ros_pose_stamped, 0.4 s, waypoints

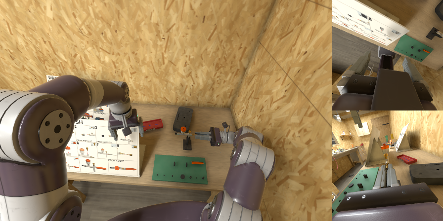R 474 -267 105, 25 97 0, 97 -25 0, 7. L 407 71 291, 0 0 -100, 0 -100 0, 94. Base. Camera 22 -16 810, 68 -12 -72, -17 -99 0
right_pose: {position: {x: 0.4741, y: -0.2673, z: 0.1053}, orientation: {x: -0.559, y: -0.431, z: -0.559, w: 0.435}}
right_gripper: {position: 0.0073}
left_pose: {position: {x: 0.4071, y: 0.0714, z: 0.2910}, orientation: {x: -1.000, y: 0.000, z: 0.001, w: 0.001}}
left_gripper: {position: 0.0940}
base: {forward: 0.0000, left: 0.0000, turn_left: 0.000}

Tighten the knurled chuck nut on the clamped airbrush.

right_pose: {position: {x: 0.4712, y: -0.2665, z: 0.1073}, orientation: {x: -0.677, y: -0.207, z: -0.372, w: 0.600}}
right_gripper: {position: 0.0002}
left_pose: {position: {x: 0.4073, y: 0.0715, z: 0.2909}, orientation: {x: -1.000, y: 0.000, z: 0.001, w: 0.000}}
base: {forward: 0.0000, left: 0.0000, turn_left: 0.001}
